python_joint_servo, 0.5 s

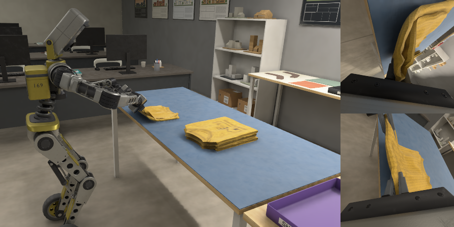R joints 69 58 -88 106 -88 24 -71, 503 -117 87, 44 70 -56, 77 3 63, 8. L joints 38 34 -49 108 -128 50 128, 500 20 89, 49 -67 -56, 77 3 64, 9. Torso joints 378. Base. Camera -133 -1731 646, 44 84 -32, 89 -46 3
right.servo_j([1.207, 1.007, -1.535, 1.846, -1.534, 0.415, -1.237])
right.gripper.move(0.008)
left.servo_j([0.659, 0.586, -0.850, 1.888, -2.228, 0.871, 2.240])
left.gripper.move(0.009)
torso.move(0.378)
base.move(0.000, 0.000, 0.000)

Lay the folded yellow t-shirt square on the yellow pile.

right.servo_j([1.305, 0.939, -1.471, 1.729, -1.341, 0.655, -1.241])
right.gripper.move(0.005)
left.servo_j([0.821, 0.529, -0.820, 1.774, -2.033, 1.053, 2.251])
left.gripper.move(0.005)
